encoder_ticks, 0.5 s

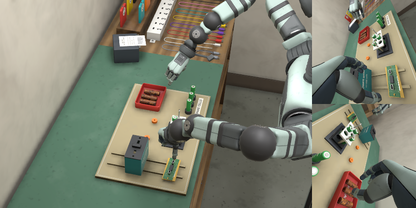R joints 137 41 30 109 13 -12 -95, 534 -176 982, 30 -9 -95, 35 94 2, 14, tips 13 21 104, 13 58 105, 5 37 62, -8 34 55. L joints 148 47 25 117 20 -19 -75, 466 194 999, 0 0 -100, -57 82 0, 60, tips 12 -3 105, 20 -75 105, 5 -76 105, -9 -34 55. Torso joints 721. Base. Camera 265 1357 2236, 16 -73 -66, -97 -23 2
3603,2510,2385,3287,2199,1915,967,14,13,21,104,13,58,105,5,37,62,-8,34,55,3730,2584,2331,3381,2275,1830,1195,60,12,-3,105,20,-75,105,5,-76,105,-9,-34,55,721,0,0,2048

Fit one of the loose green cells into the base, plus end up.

3653,2439,2433,3526,2350,2221,1392,14,13,21,104,13,58,105,5,37,62,-8,34,55,3727,2582,2332,3379,2274,1830,1196,60,12,-3,105,20,-75,105,5,-75,105,-9,-34,55,722,0,0,2048
